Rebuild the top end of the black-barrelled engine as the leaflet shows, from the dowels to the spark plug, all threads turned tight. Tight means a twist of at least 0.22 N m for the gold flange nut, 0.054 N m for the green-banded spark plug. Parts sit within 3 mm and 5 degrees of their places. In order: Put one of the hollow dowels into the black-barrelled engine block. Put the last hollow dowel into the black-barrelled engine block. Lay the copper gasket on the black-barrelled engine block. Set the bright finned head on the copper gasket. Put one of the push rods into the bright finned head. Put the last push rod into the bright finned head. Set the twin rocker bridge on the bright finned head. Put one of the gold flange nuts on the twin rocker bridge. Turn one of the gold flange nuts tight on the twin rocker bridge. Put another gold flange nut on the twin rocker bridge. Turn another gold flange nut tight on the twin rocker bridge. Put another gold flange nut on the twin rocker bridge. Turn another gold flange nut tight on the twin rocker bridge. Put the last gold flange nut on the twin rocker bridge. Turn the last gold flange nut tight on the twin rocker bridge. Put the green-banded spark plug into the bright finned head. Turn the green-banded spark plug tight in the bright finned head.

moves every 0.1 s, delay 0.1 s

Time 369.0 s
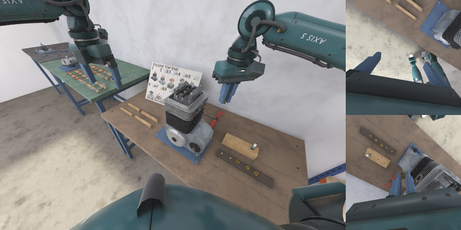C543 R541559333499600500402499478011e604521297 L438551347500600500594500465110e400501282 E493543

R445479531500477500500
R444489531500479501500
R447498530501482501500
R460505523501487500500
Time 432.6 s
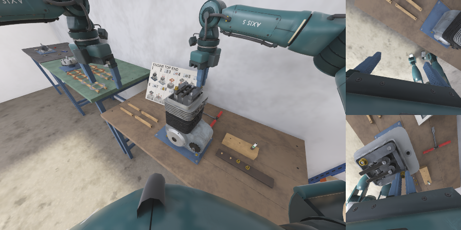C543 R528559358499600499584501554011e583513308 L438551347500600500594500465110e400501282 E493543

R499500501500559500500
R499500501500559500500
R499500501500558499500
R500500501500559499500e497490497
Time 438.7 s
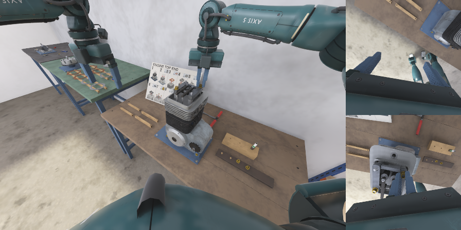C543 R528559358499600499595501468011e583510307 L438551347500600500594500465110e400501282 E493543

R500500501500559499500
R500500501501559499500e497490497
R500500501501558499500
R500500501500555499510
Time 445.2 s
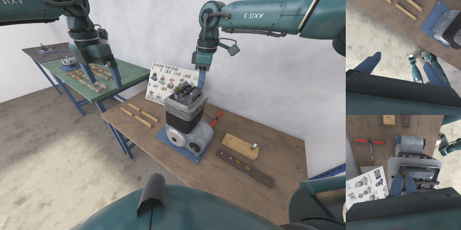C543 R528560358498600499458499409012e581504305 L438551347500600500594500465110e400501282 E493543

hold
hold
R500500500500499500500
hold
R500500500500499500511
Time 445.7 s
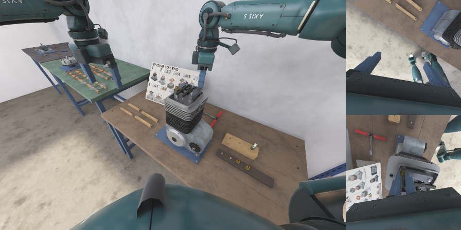C543 R528560358498600499480499402011e581504305 L438551347500600500594500465110e400501282 E493543

hold
hold
hold
hold
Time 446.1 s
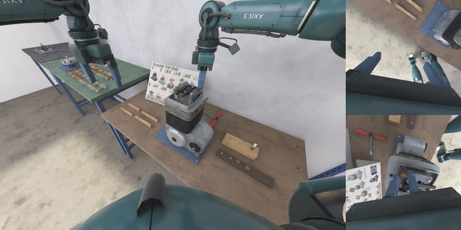C543 R528560358498600499480499402022e581505305 L438551347500600500594500465110e400501282 E493543

hold
R503491498500499500500
R507484495500496500500
R518491486500488500500
R530504477500479500500
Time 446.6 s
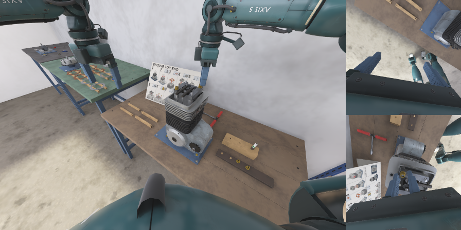C543 R530555356498600499486499401022e582503304 L438551347500600500594500465110e400501282 E493543

R539519471500471500500
R541530468500465499500
R540535469500460499500
R537536471499457499500
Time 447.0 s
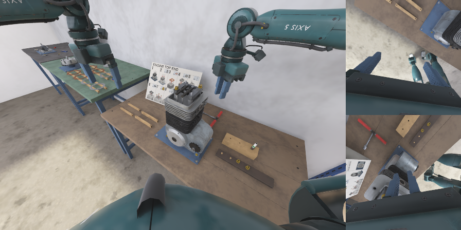C543 R546565343499600500532500405022e601509295 L438551347500600500594500465110e400501282 E493543

R534536474499455499500
R531536476499454499500
R528535478499455499500
R526534479499456500500e521521475
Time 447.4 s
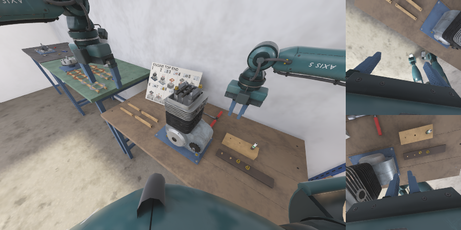C543 R561581331500600499585499447022e616521284 L438551347500600500594500465110e400501282 E493543

R525535480499456500500e519520474
R525537481500455500500e517521473
R526540481500454500500e515520471
R526543480500455500500
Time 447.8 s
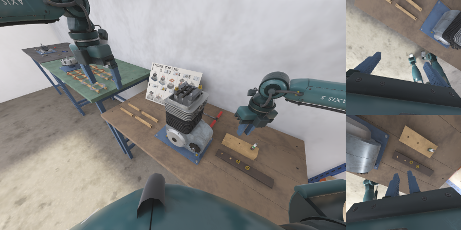C543 R572598322500600500599500513022e625532272 L438551347500600500594500465110e400501282 E493543

R525547480500457500500
R525551479499459500500
R524552481499463500500
R521550483500469500500
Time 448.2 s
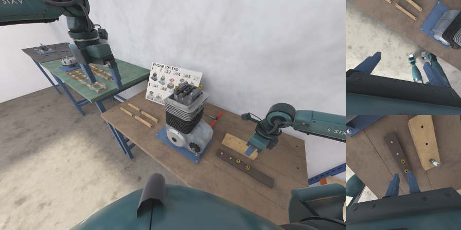C543 R583619313500600500572501569022e629539260 L438551347500600500594500465110e400501282 E493543

R515538488500478500500
R510526492500485500500
R505513496
R501504499500498500500
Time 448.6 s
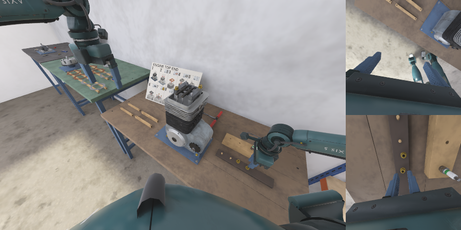C543 R589634307500600500548500588022e630542257 L438551347500600500594500465110e400501282 E493543

hold
hold
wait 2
R500499501
hold
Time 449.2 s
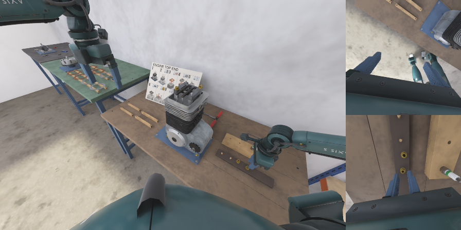C543 R589635307500600500547500588022e630542257 L438551347500600500594500465110e400501282 E493543

hold
hold
R500506499500501500500
R499513499
R499515499500502500500
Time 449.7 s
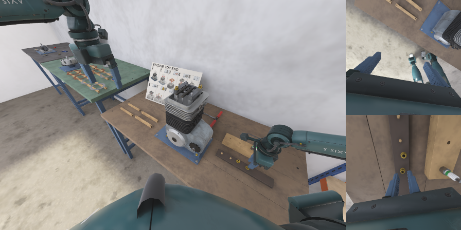C543 R589635308500600500548500588022e630542258 L438551347500600500594500465110e400501282 E493543

R499513499
R500510499
R500507500e499503501
hold
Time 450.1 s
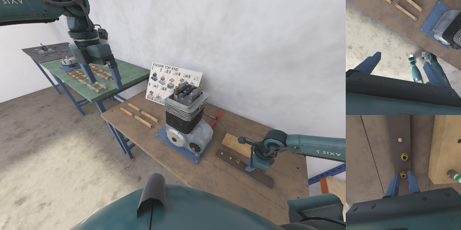C543 R589641307500600500550500587022e629542262 L438551347500600500594500465110e400501282 E493543

hold
hold
R500500500500500500486
hold
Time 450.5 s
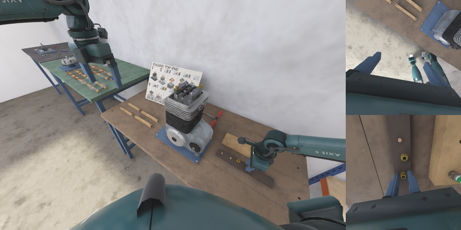C543 R589641307500600500550500587022e629542261 L438550347500600500594500465110e400501282 E493543

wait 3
R500500500500500500495
hold
hold
R499489500500498500500
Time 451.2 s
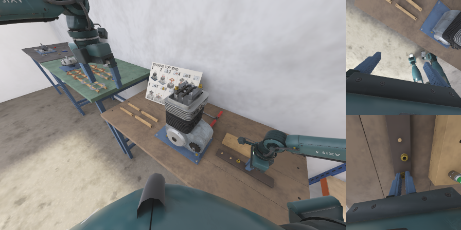C543 R589641307500600500550500587011e629542261 L438550347500600500594500465110e400501282 E493543

R498476500500494500500
R495460502500485500500
R491448505500476499500
R484442508500469499500
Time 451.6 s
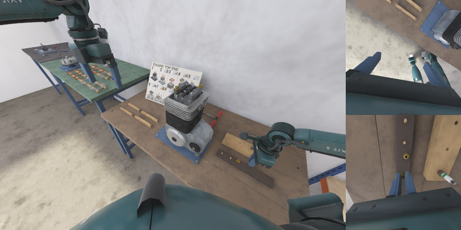C543 R587628308500600501534500594011e630542256 L438550347500600500594500465110e400501282 E493543

R478442511499464499500
R473444513499459499500
R470448514499456499500
R469454514499455499500
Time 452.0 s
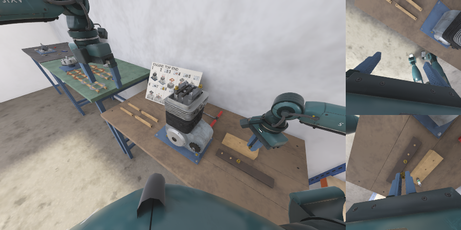C543 R577603313500600501479499598011e630539259 L438550347500600500594500465110e400501282 E493543

R469457515499454500500
R469460515499455500500
R468462516500455500500
R467464516500454500500
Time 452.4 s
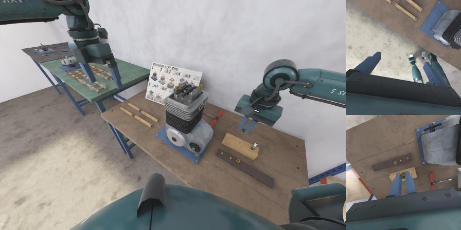C543 R564584320500600500421499561011e624533273 L438550347500600500594500465110e400501282 E493543

R466464517500454500500
R462464518499455500500e470477535
R459463520499455499500
R455464522500457500500
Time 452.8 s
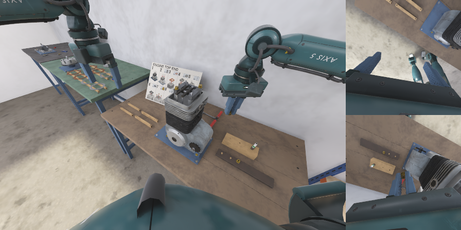C543 R548568328499600500400499496011e614524288 L438551347500600500594500465110e400501282 E493543

R452467523500460500500
R451471524500465500500
R452477523500471500500e451485525
R462487518500479500500e461489517
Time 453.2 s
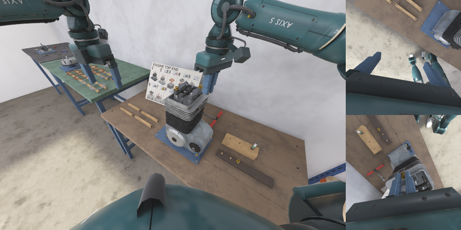C543 R527554339499600499418499442011e594516304 L438551347500600500594500465110e400501282 E493543

R473493512500486500500
R488498506501493501500
R497500503
hold
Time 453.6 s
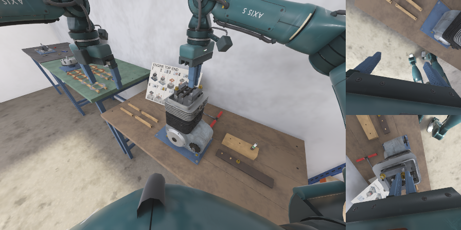C543 R517552344499600499431499428011e581514309 L438551347500600500594500465110e400501282 E493543

hold
hold
hold
R501505499
R501511499499500499500
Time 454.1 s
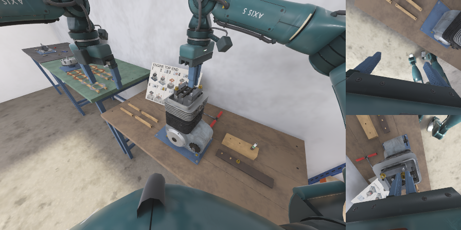C543 R517552344498600500430499428011e581514309 L438551347500600500594500465110e400501282 E493543

R501513500
R500512501
R500509500
R500506500
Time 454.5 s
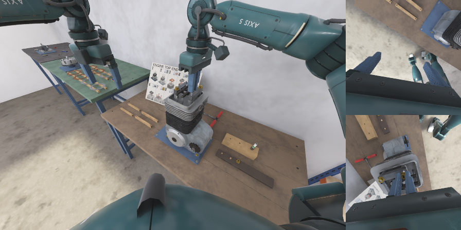C543 R517557344499600499430499428011e582516310 L438551347500600500594500465110e400501282 E493543

R500505500
R500504500
R500502500
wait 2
R500502500500525500500
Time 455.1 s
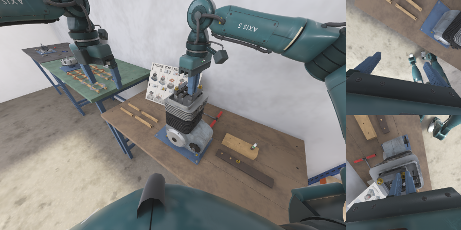C543 R517559344499600499430499428011e582517310 L438551347500600500594500465110e400501282 E493543

R500501500500550500500e501493497
R500501500501558500500
R500501500501559499500
R500501500500559500500e500492497
